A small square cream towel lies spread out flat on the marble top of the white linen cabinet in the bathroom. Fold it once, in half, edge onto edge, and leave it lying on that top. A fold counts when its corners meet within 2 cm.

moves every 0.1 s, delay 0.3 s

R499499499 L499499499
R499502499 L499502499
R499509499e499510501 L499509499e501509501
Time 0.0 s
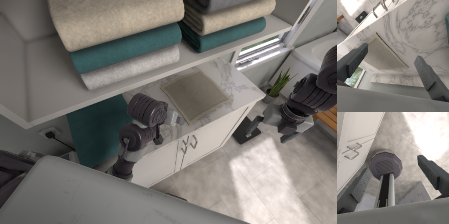C557 R588630311500600500596500472104e627538272 L502636331524588541406512531104e458637263

R499518499e499519502 L499519499e500518500
R499526499e499526502 L499526499e500525499
R499527500e499527502 L499528500e499525498
R499525500e499526502 L499526500e500524499
R498523499e499525501 L499523499e500524501
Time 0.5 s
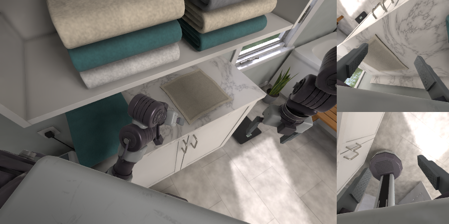C557 R589631311500600500596500472104e627538272 L503637331524588541406512531104e458638262

R498517499e499521500 L499517499e503523505
R499510499e499513500 L499509499e504516506
Re500506500
R499499499
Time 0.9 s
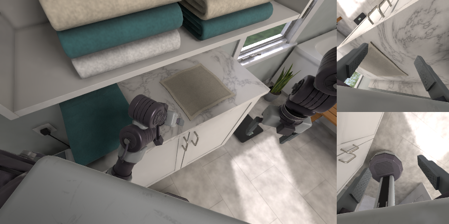C557 R588632311500600500596500472104e627539272 L502638331524588541406512531104e457638261

hold
hold
hold
R497500503502499501460 L503499505503507502460
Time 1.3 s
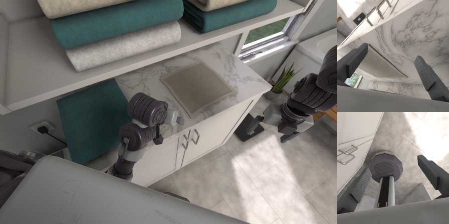C557 R588630311500600500596500472104e627538271 L503636331524588541406512531104e458637263

R495501507503497502460e501498499 L507498511506514505460
R492502512505495504460e502500498 L512497518510523508460
R490502515506493505460e502502498 L516496523513528511460
R489502516507493505460e502506498 L519496525515531513460
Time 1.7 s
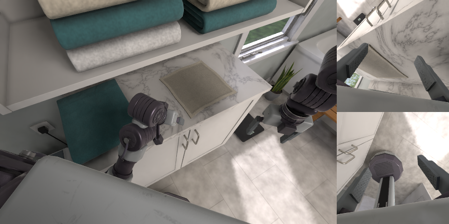C557 R588630312499600500596501472103e627538272 L503636332525588541406511533102e458637263

R489502516508493505460e501506498 L521497525516531514460
R489502516508493505467 L523496526517531513468
R489502517508492504500 L526496528517531513500
R488502518508492504500 L530495531518531513500
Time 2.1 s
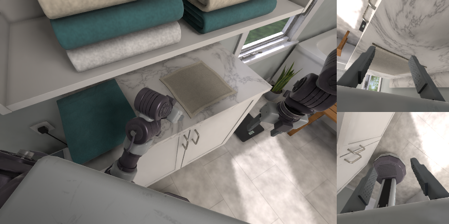C557 R585631317493600507598508480069e628539271 L509635340527585545422492562068e461636267

R488502519508492504500 L534496533519530513500
R487502520509491504500 L538496538519529512500
R486502520509490503500 L542496542519528512500
R486502520509490503500 L545496545518526511500
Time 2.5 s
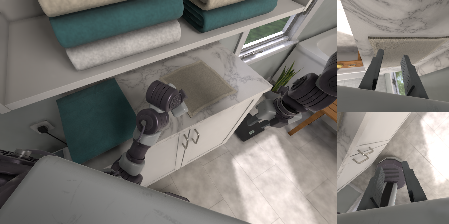C557 R581632323486598516598515491036e628541270 L518633351532580551457465583036e467635272

R486502520509491503500 L546497546517525509500
R486502520510491503500 L546497546515523507500
R485501520511491503500 L546496546514522506500
R484501521511491503500 L545495547515521505500
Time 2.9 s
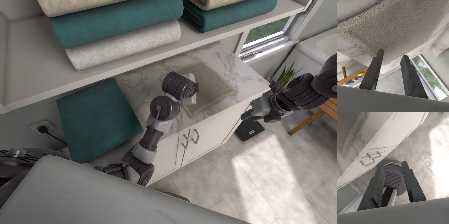C557 R576633331479595524598520505036e628544270 L534633367539573556496441581036e477630280

R484501523512490503500 L542494549516520504500
R482501526514489502500 L532495554521516505500
R481501526515489502500 L519496558525512507500
R480499525515490502500e496513504 L498499557530506511500e485477532
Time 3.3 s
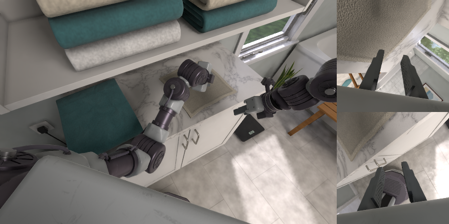C557 R570634340471589535595523521036e628549271 L554632387551566556527426562036e486618297

R482499523515490502500e496513504 L482500551532501514500e486485521
R484498520514491502500 L470503539531497519500
R486499518513492501500 L465503529529494523500
R486499517512493501500 L463504520524491527500
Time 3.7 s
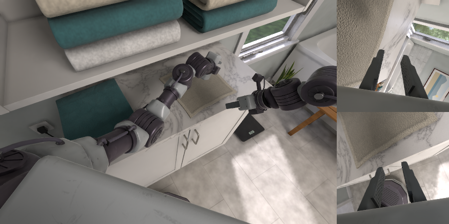C557 R564635349464582545591520537036e627554271 L560631406553554565542416535036e482610308

R486499517512494501500 L461505513518488530500
R486499516511494501500 L457504509509485532500
R486498515511495500500 L455503505500483533500
R487498514511495500500 L454502501492483532500
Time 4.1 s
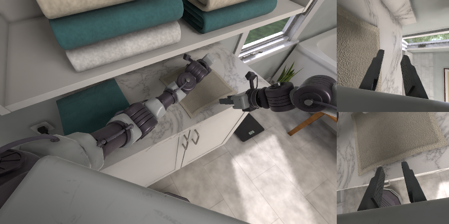C557 R559635356457573553586515550036e626559272 L550633418536540584564424508036e477609311

R488499512510496500500 L455501498486484530500
R491499511509496500500 L458499495483488528500
R491498509508497499500 L464498494483492525500
R493498507506498499500 L472498494486496520500
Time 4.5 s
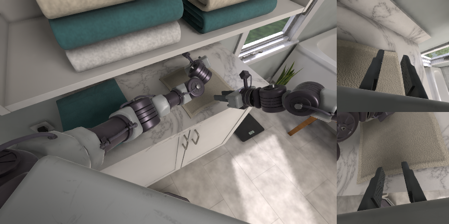C557 R554635362452564560582508557036e624564274 L534635421502544590588456520036e481603315

R494498505504499500500 L480499495490499515500
R496499502502499500500 L489499496494500509500
hold
L498498498
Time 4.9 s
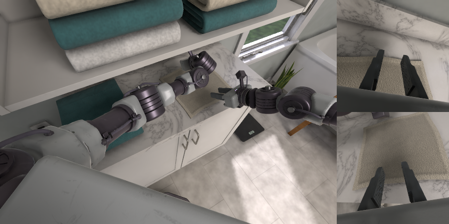C557 R551635366450558564579501561036e623567274 L521635420475558578593493536036e484595319

hold
hold
hold
hold
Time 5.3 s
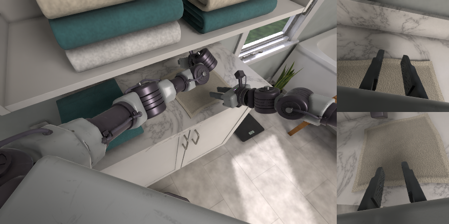C557 R550635367449557565578500562036e622568275 L519635419470560575593502536036e485593320

R498499498 L497498498
L497498497
hold
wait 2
R500506500500501499500 L499506500499502499500
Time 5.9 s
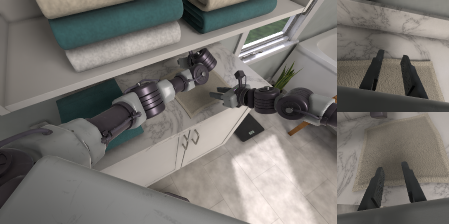C557 R550635367449557564578500562036e622568275 L518635419470560575593502536036e484593320

R502515502499501499500e493505507 L500514502499504498500
R502524502498501498500 L499523503498505498500
R502526503498501498500 L499525503498505498500
R501524501 L499523501
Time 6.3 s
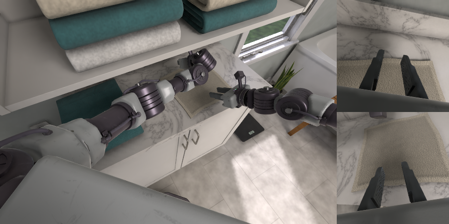C557 R550636367450557565579500561036e622568275 L518636419472560574594502534036e484594320

R501520500 L499519500500503499500
R500513499 L500512499
R499510499 L498508498
L498503498
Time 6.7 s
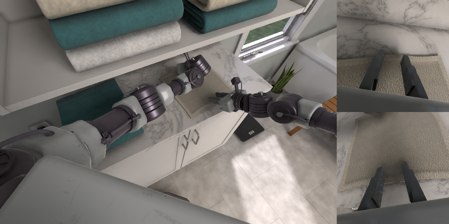C557 R552645368451560564579500561036e620572276 L519646420477562575596501529036e485596319

R499502499
hold
hold
R499503499499500500490 L498502499499500500490
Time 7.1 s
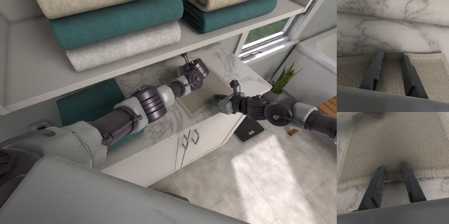C557 R552648368451559564579500561036e618575277 L519649421478562575596500528036e486596318

R499504500499500500490 L498503499499500500490
R498505500499500499490 L498503499499500500490
R499504500499500499490 L498503499500500500490
R498504499499500499490 L497503500500500500490
R499504500499500500490 L497503500499500500490
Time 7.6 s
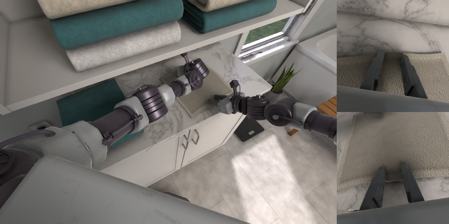C557 R552649369451559564579500561029e618575277 L519649421478562575596500528032e486596319

R498504499500500500492 L497502500499499500492
R499504499500500500494 L497502499499499500494
R499504499499500499495 L496502499
R499504499 L496502499
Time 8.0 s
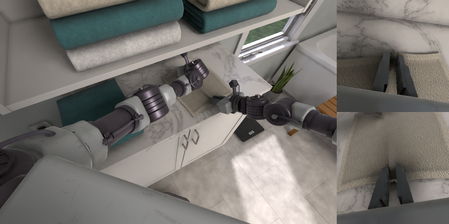C557 R551649369451559564580500561012e618575278 L519649422478562575596500528012e487595319

hold
L496502499500500500500
hold
hold
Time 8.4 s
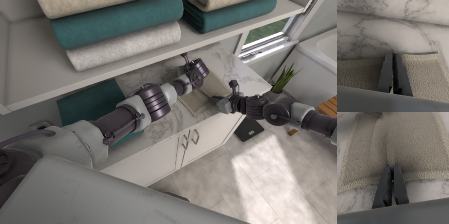C557 R551649370451559564580500561006e617576278 L519650422478562575596500529005e488594319

R499496499500501500500 L497495500501499497500
R501487500 L499486500503498494500e492507500
R504476503502502500500 L502475503506497490500e490507500
R509467505503502500500 L507466505509497487500e494503501
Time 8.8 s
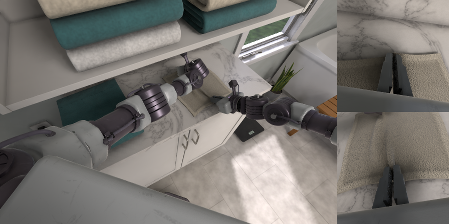C557 R551649370451559564580500560006e617576278 L519650422478562575596500528005e488594319

R513463507503502501500 L512461508510497486500
R517462509503502501500e507480499 L516461509511498486500
R519464511503502501500e507481498 L519462512512498486500
R519465512504502501500e506483498 L519464512512499486500
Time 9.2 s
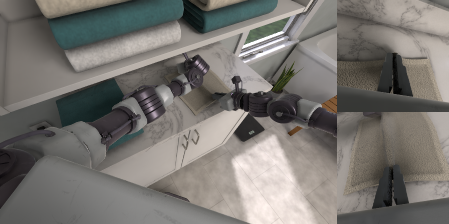C557 R553642370453558566581499559006e620572276 L520642423482559578594487531005e484597318

R517468511504502501500 L517466511513500487500
R515469510504502501500 L515467509513501488500
R512470507504502500500 L512468507513501489500
R509470506503502500490 L509468506511501490500
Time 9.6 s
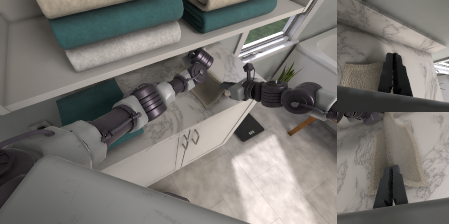C557 R560629375454554570583498556004e623565274 L527628428490550586589466530005e485595319

R505474503502502500500 L506473503508501493500
R502478502 L502478502505501496500
R500488500 L499487500
hold
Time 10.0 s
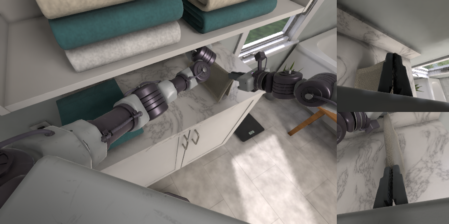C557 R565618378455550574584496554004e626560272 L533617431497536593583450522005e486594319

R499498499
hold
hold
hold
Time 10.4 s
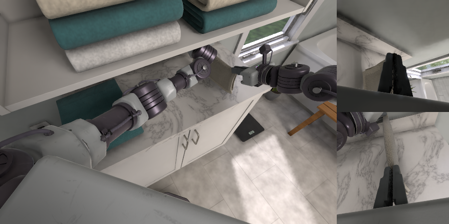C557 R566612379456550575585496553004e626558272 L534611432500533595582446519005e485594320

hold
hold
hold
hold
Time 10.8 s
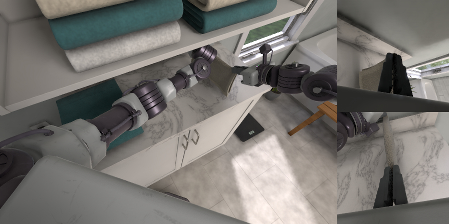C557 R566612379456550575585496553004e626558272 L534611432499533595582446519005e485594320

R496501497 L496501497499499500500
R483512489500499500500 L482512489494496503500
R468525479499499501500e495515504 L466526478488492507500
R454537471498498501500e492522506 L451539470481488511500
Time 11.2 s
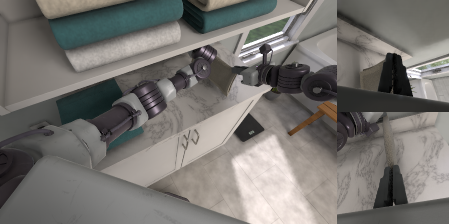C557 R566612379456550575585496553004e626558272 L534611432499533595582446519005e485594320

R448541467498498501500e489526508 L445544466477485513500
R446545466497498501500 L443548464477483513500
R449545467497498501500 L445547464479483512500
R454542470497498501500 L450543467485484512500
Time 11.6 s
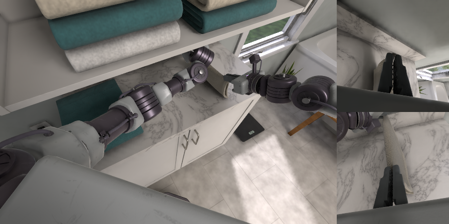C557 R556620373454550573584497554004e625562272 L524620425489545589583456533005e480598319

R460536474498498500500 L457536472490486511500e505504495
R471527480498498500500 L468527479495489509500
R479519486 L477518485497492506500
R490509492 L488509491
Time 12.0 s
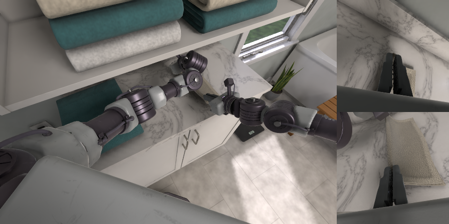C557 R538637361452552570583500556004e620575275 L505637413464562569579481558005e477600319

R495503496
hold
hold
hold
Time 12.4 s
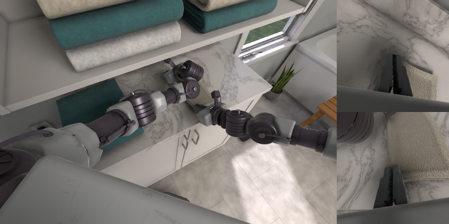C557 R529646355451554569582501558004e615582276 L496646407451562562573490567005e478601318

hold
hold
R500499499
hold
hold
R500500499
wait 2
R497499497500500500512 L497498497500499500511
R495498496500500500526 L494498495500500500525
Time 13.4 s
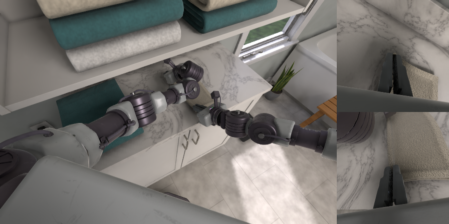C557 R529646355451554569582501558004e615582276 L496646407451562562573491567005e478601318

R492496494 L491496494
R491494494500500500525 L490494494501500500528
R493487495e500491505 L493486495501498501500
R499479495500500500522 L497478495501497502526
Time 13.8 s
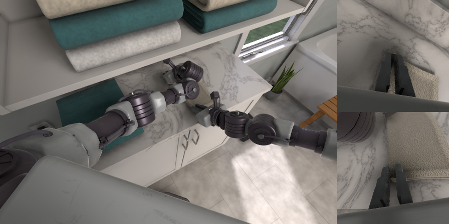C557 R528645354451554569582501558021e615582276 L494646405451562561573491567018e476602318

R507468491501499501500 L501468492501493504500
R515464485502499501522 L504465487502489506522
R522467481502499502500 L508468483504486507500
R525477479502499502520 L510477481504485508521
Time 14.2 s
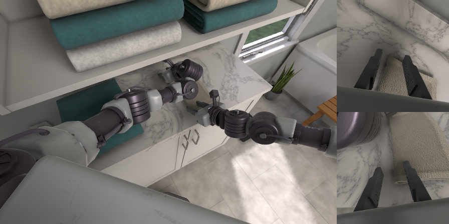C557 R527640352451554568582502558048e616580277 L493641404449561561572491569049e474600320

R524486481e520490475 L510487483503487507500
R519493484501499501500e516492479 L508493486502490505500
R510496491 L503497491
R503499496501499500500
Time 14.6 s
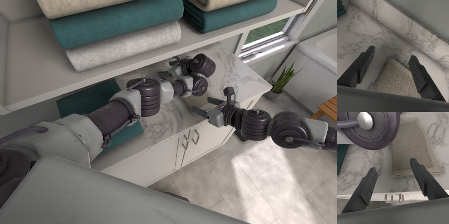C557 R535630346449551569581502559075e625573269 L496631399434553553559494580078e483591323

R498499499 L497498498
hold
hold
hold
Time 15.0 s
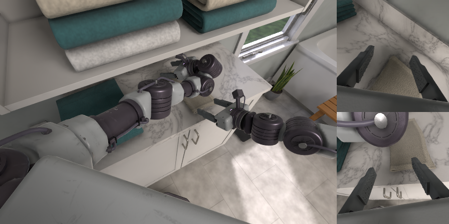C557 R539628343448550569580502560078e629571264 L498630397429550549554495584078e492589320

hold
hold
hold
hold
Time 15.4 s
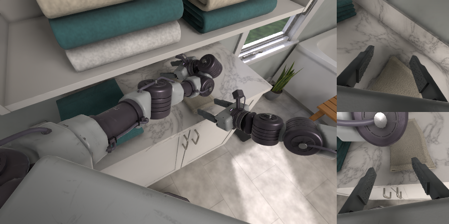C557 R539628343448550569580502560078e629571263 L498630397429550549554495584078e492589320

hold
hold
hold
hold
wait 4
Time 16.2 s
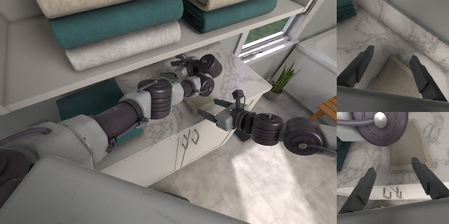C557 R539628343448550569580502560078e629571263 L498630397429550549554495584078e492589320

hold
hold
hold
hold
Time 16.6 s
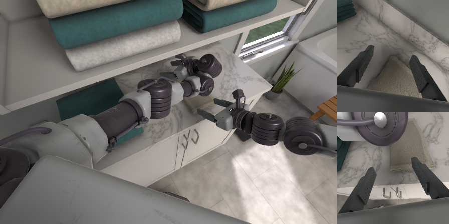C557 R539628343448550569580502560078e629571263 L498630397429550549554495584078e492589320

done
